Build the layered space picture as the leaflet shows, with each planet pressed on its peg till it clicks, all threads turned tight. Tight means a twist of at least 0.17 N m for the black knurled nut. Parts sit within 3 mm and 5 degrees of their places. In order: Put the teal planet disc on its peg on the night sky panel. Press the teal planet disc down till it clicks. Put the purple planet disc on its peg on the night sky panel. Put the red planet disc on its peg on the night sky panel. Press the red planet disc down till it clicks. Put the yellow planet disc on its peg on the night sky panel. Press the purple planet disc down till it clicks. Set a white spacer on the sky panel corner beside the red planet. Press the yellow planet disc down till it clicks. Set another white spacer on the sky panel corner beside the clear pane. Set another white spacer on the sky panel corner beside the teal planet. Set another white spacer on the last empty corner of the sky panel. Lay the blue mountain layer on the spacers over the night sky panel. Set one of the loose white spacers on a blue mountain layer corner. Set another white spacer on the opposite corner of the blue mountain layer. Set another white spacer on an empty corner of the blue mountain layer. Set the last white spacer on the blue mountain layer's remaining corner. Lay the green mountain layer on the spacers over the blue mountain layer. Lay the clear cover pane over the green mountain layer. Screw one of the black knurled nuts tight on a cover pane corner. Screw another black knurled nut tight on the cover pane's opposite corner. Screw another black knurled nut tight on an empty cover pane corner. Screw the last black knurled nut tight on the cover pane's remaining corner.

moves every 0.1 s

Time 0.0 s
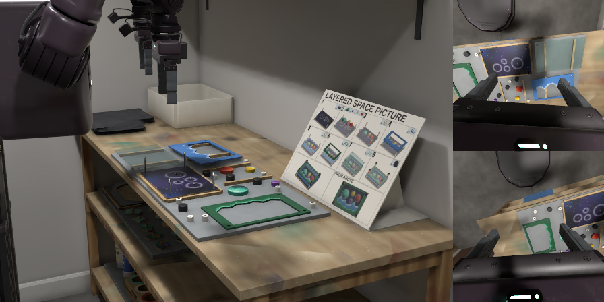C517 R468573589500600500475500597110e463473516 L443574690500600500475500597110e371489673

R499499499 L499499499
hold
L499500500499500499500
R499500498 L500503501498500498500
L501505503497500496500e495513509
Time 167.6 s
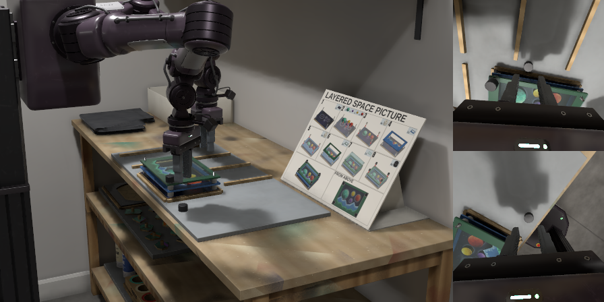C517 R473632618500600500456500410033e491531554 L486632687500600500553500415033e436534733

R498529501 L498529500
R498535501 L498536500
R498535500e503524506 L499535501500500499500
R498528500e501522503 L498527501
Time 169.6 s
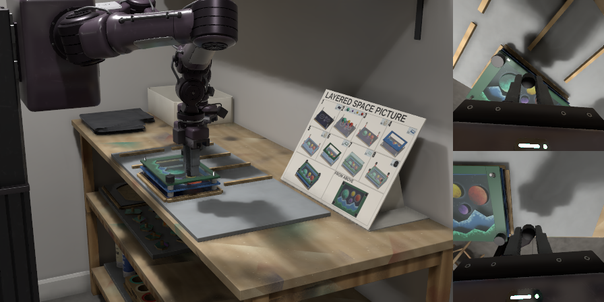C517 R479630627500600500559500419024e494529563 L479630687501600500591500459024e432533737

R510499518500454500500 L471500500500458500500e490498511
R510500518500455500500 L469500499500458500500e490497510
R510499518501454500500 L469499499500458500500e489502511
R511499518501454500500 L470499499500458500500e487508514
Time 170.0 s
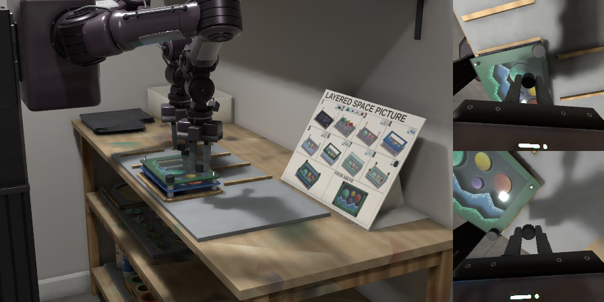C517 R484630635500600500597500476024e496526572 L466630687500600500598499522024e427533742

R511499518500454499500 L470500499500458500500e488508512
R510500517500454499500 L470500499500458500500e490498509
R510500518500454500500 L470500499499458500500e491496506
R510499516500455500500 L473499499499458500500
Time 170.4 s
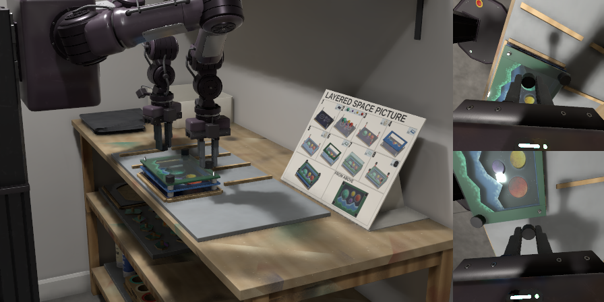C517 R490631644500600500589500545024e497522581 L453630686501600500565499576024e422533747

R509499515500455500500 L475500499500458501500e492501507
R507499512500456500500 L479500499500459501500e495495504
R505499509500459500500 L483499499500462500500e496497502
R504499506501469500500 L489499499500472500500
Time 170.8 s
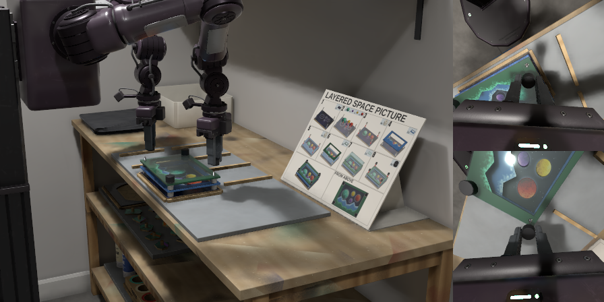C517 R493630649500600500542500591024e496518588 L444630686500600500509500600024e419533749

R502500502500480500500 L493500499500483500500
R501499501500490500500 L496500499500491500500
hold
hold
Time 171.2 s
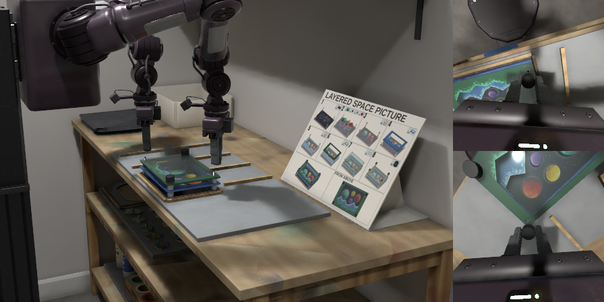C517 R494630650500600500525500597024e495517590 L442631686500600500492500600024e418534749

hold
hold
hold
R499500498 L500499499
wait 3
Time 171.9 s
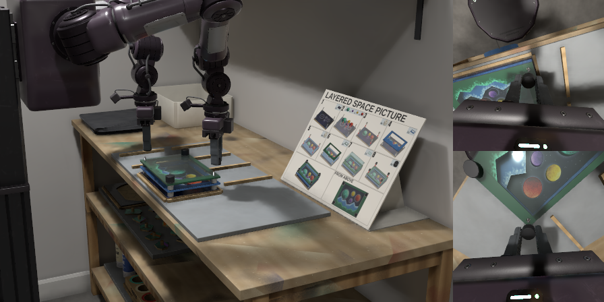C517 R494631650500600500525500597024e495517589 L442631686500600500492500600024e419534749

R495504501 L496504499
R492509501 L492507498
R493510501 L493509499
R497508500 L497509500
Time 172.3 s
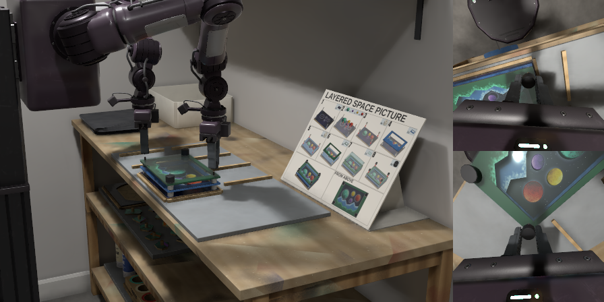C517 R492634650500600500525500597024e496519591 L440633686500600500492500600024e419536749

R499506499 L500506499
R499505499 L500504499
R499504499 L499504499
R499503500 L499504499
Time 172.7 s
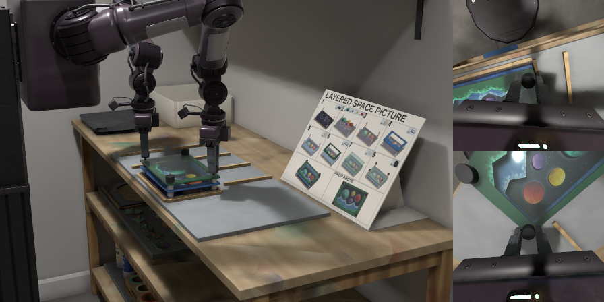C517 R492636650500600500525500597024e496521592 L441636686500600500492500600024e419537749

R499504500 L499504499
R499505499 L499504499
hold
hold
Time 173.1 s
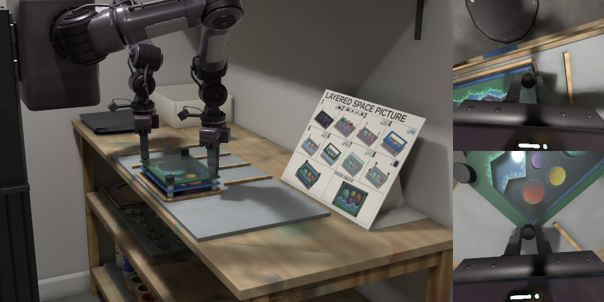C517 R492637650500600500525500597024e496521592 L440637686500600500492500600024e419538749

R499502499500525500500 L500503499500525500500
R499502500500550500500e503513495 L500503499500550500500e504492498
R499502499501558500500 L500502499500558500500
R499502499501559500500 L500502499500559500500e505491495
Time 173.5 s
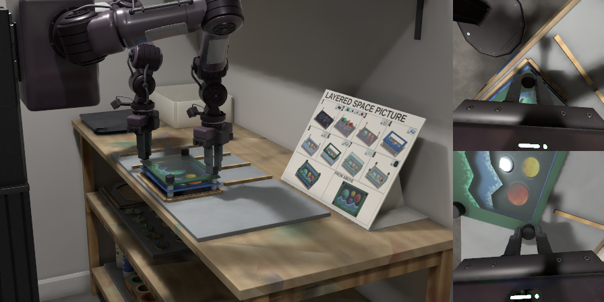C517 R492637650500600500574500567024e497525590 L440637686500600500549500587024e420535748

R499502499500559500500 L500502499500559500500
R499502499500559500500e502515495 L499502499500559500500e505490496
R498502499500560500500 L499502499500560500500
R498502499500560500500 L499502499500560500500e506490493
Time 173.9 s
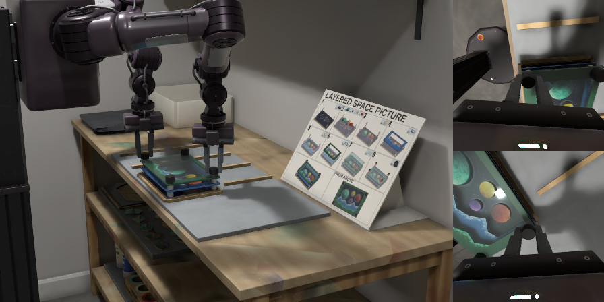C517 R492637651500600500599500483024e498532586 L441637686500600500599500516024e422530746

R498502499500559500500 L499502499500559500500
R498502499500559500500 L499502499500559500500
R498502499500559500500e500514497 L499502499500559500500
R498502499500559500500 L499502499500559500500e502498498
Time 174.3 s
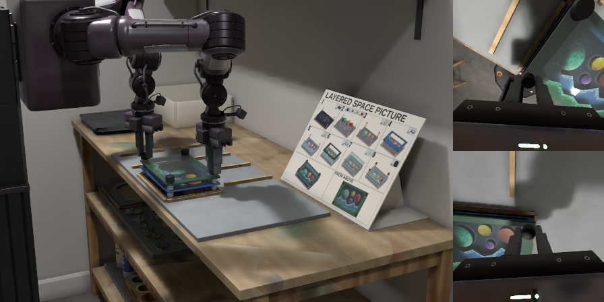C517 R492637650500600500548500412024e499538584 L441637686500600500574500433024e424526744

R498502499500559500500 L499502499500560500500
R498502499500560500500 L499502499500560500500e502502498
R498502500500560500500e500507500 L499502499500559500500e500504501
R498502500500559500500e500501502 L499502499500559500500
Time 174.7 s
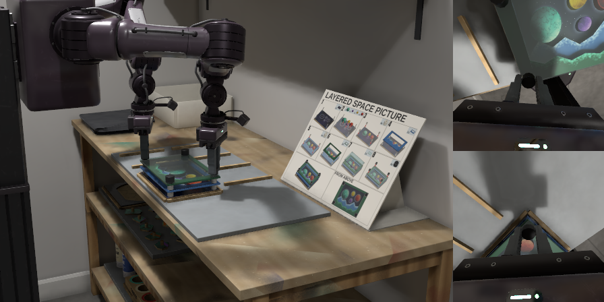C517 R492637650500600500462500408024e499542583 L441637686500600500494500400024e424526744

R498502500500560500500e500502501 L499502499500560500500e501503500
R498502500500560500500e500500502 L499502500500559500500
R498502500500559500500 L499502500500559500500e501502499
R498501500501559500500e500501501 L499502500500560500500e499505501
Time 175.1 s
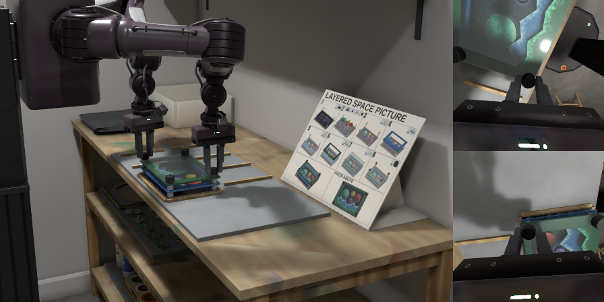C517 R492638650500600500404500473024e498542582 L441637686500600500418500443024e424525744

R498501500501560500500e500498500 L499502500500559500500
R498501500500559500500e500501501 L499502500500559500500e500503501
R498501500500559500500e500501503 L499502500500560500500
R499501500500556500510 L499502500500556500510e503498496
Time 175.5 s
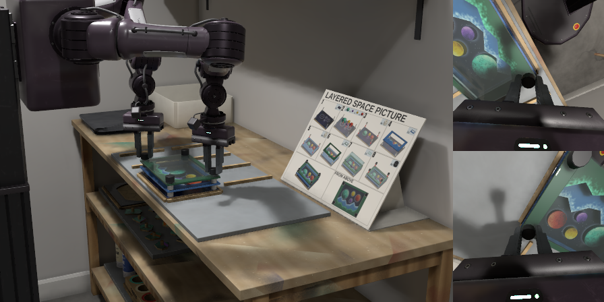C517 R492638650500600500413500549024e499542582 L441637686500600500402500518024e424525744

R499501500500541500507e500504501 L499502500500540500507
R499501500500523500500 L499502500500522500500
R499501500500510500500 L499502500500510500500
hold
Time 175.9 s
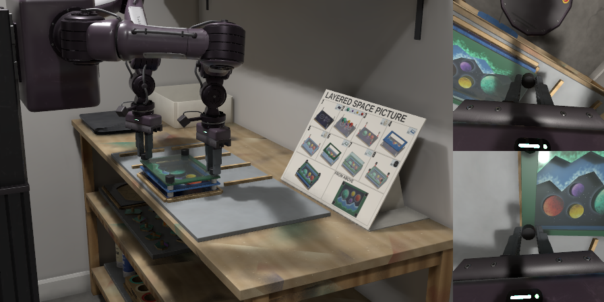C517 R492638650500600500449500586031e498543582 L440637686500600500424500565024e424524743

hold
hold
hold
L499499499
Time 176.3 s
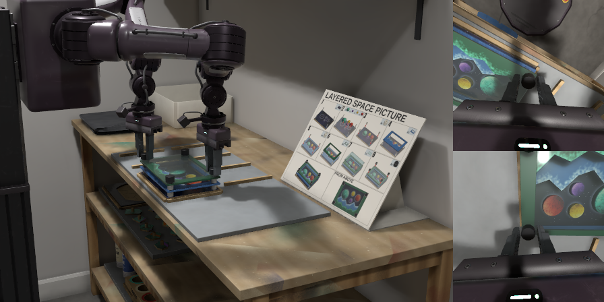C517 R492638650500600500449500586031e498543582 L441638686500600500424500565031e425524743

hold
hold
hold
R499500500500475500500 L499500500500475500500
R499500500500450500500 L499500500500450500500
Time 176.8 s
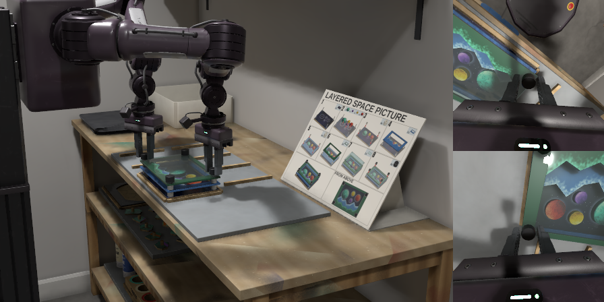C517 R492638650500600500428500570031e499542582 L441638686500600500410500543031e424525743

R499499500500442500500e501488506 L499500500500442500500
R499499500500442500500 L499499500500442500500
R499500499500442500500 L499499499500442500500
R498500499500441500500e500488506 L499500499501441500500e498509504
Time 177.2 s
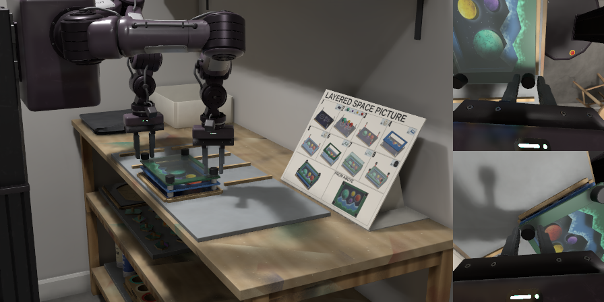C517 R492638650500600500400500499031e499538584 L440638686500600500406500467031e422531746

R499499499500441500500 L500500500501442500500
R499499499500442500500e499486508 L499500499500442499500
R499500500500442500500 L499500499500441499500
R499499500500442500500 L499499500500441500500e498509502
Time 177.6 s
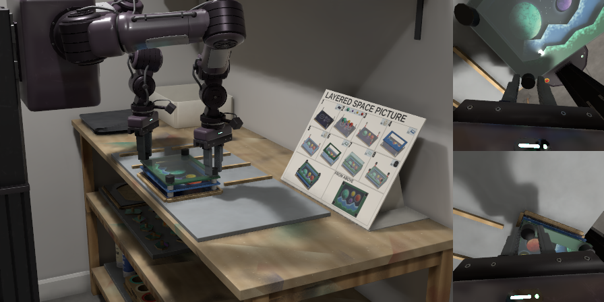C517 R492638650500600499447499415031e498532587 L441638686500600500477500403031e421535748

R499499500500441500500 L499499500500441500500
R499499499501441500500 L499500499500442500500
R499500499501442500500e497486508 L499500499500442500500
R500500500500442500500 L500499499500442500500
